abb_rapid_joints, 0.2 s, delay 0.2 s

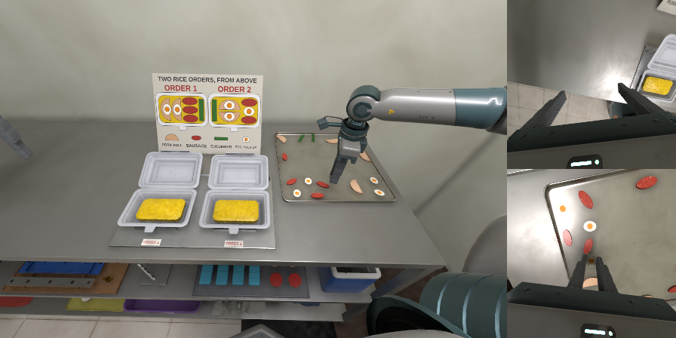R joints 114 73 -121 118 -88 80 -9, 485 -436 865, 0 0 -100, 80 -60 0, 23. L joints 112 52 -97 81 102 -102 29, 645 426 1054, 0 0 -100, 0 -100 0, 128. Torso joints 617. Base. Head -19 44. Camera 132 -28 1346, 68 -23 -69, -32 -95 0
T_ROB_R: MoveAbsJ [114.2,72.6,-120.5,118.5,-87.7,80.2,-9.2], vmax, fine, tool0;
T_ROB_R: g_MoveTo 23.4;
T_ROB_L: MoveAbsJ [111.9,52.1,-97.0,80.7,101.6,-102.2,29.0], vmax, fine, tool0;
T_ROB_L: g_MoveTo 128.0;
Set_torso [617.1];
Set_base [0.0,0.0,0.0];
Set_head [-18.9,43.6];

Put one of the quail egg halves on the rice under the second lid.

T_ROB_R: MoveAbsJ [114.8,60.1,-118.3,126.9,-84.1,77.4,3.3], vmax, fine, tool0;
T_ROB_R: g_MoveTo 21.4;
T_ROB_L: MoveAbsJ [111.8,52.2,-97.0,80.7,101.5,-102.1,29.0], vmax, fine, tool0;
Set_base [-0.2,0.0,0.0];
